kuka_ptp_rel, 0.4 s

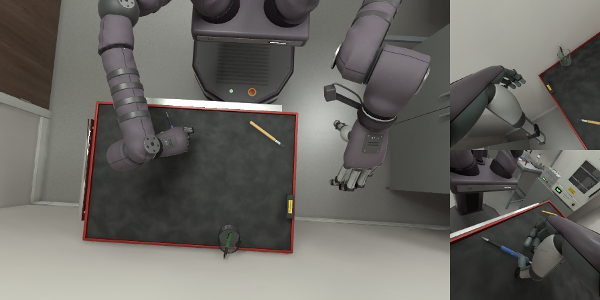R joints 24 44 45 66 -13 95 -92, 597 -228 30, -8 -5 -100, -41 91 -1, 10, tips 16 23 122, 16 60 122, 7 35 80, -9 32 70, -22 31 62. L joints 0 18 32 69 -44 71 28, 644 193 313, 0 0 -100, -100 0 0, 114, tips 15 24 137, 21 -109 141, 4 -109 140, -13 -110 136, -28 -111 118. Torso joints 475. Camera 718 -56 1011, -9 -1 -100, -6 100 -1

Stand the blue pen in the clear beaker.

R: PTP_REL {A1 -0.14, A2 0.30, A3 0.02, A4 -0.59, A5 0.08, A6 0.58, A7 0.18}
